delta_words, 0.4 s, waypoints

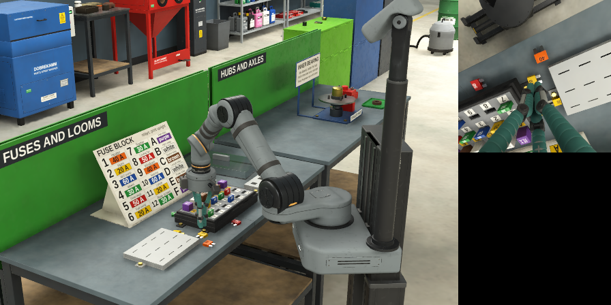R -97 1004 2008, -1 100 1, -21 0 -98, 2. Base. Camera 1875, 0 35 94, 100 0 0

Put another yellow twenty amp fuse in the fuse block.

R right 2 down 30 away 3 ccw 6 tipright 1 close 2 B500500500
